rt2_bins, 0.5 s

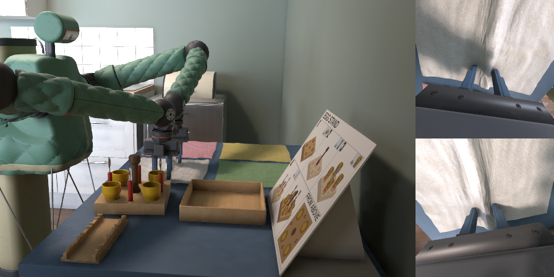R 630 -280 13, 0 0 -100, 99 12 0, 34. L 607 -83 13, 0 0 -100, -99 -13 0, 35. Base. Camera 1048 -1465 419, -21 95 -22, 97 22 2

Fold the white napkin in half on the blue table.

0 128 127 128 128 127 128 192 128 128 128 128 128 128 195 128 128 128
